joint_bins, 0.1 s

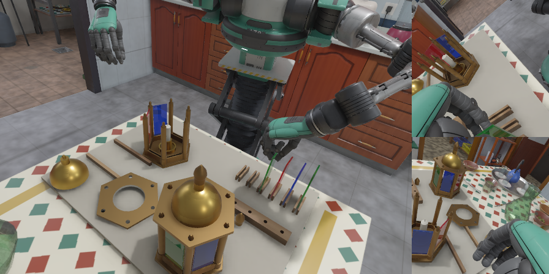R joints 44 99 -36 116 117 -46 -10, 453 -312 245, -2 27 -96, 89 44 10, 30, tips 15 24 124, 21 69 126, 4 69 125, -12 70 122, -28 72 109. L joints 85 53 -83 84 119 -75 -76, 506 196 133, -1 -1 -100, 19 98 -1, 0, tips 15 -41 124, 23 -55 125, 6 -55 126, -10 -40 64, -21 -40 57. Torso joints 229. Base. Camera 1015 194 515, -75 -28 -60, -41 91 10

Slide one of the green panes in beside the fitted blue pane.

128 128 128 128 128 128 128 79 128 128 128 128 128 128 128 128 128 128 128 128 128 128 128 132 129 128 130 130 125 131 2 128 128 128 128 128 128 128 128 128 128 128 127 128 128 127 128 128 128 128
